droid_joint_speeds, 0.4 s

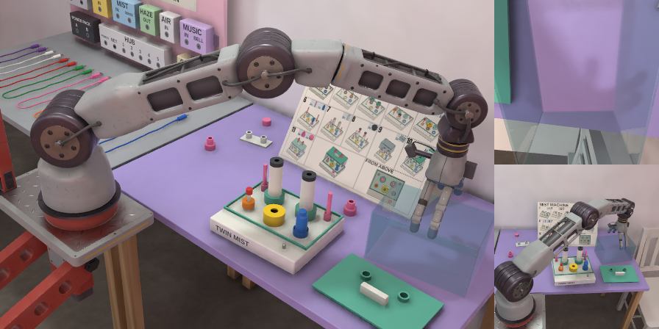R joints 52 62 44 0 75 -62, 764 -606 893, -1 0 -100, 99 16 -1, 126, tips 18 -90 136, 18 92 135, -18 91 136, -18 -92 135. Torso joints 363. Base. Camera -274 -971 1634, 64 55 -53, 66 -75 3

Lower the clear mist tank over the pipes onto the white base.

[0.00, 0.02, 0.03, 0.00, -0.05, 0.00, 0.00, 0.001, 0.016, 0.011, 0.000, -0.019, 0.013, 0.000, -0.013, 0.010, 0.000, 0.016, 0.011, 0.000, 0.000, 0.000, 0.000]
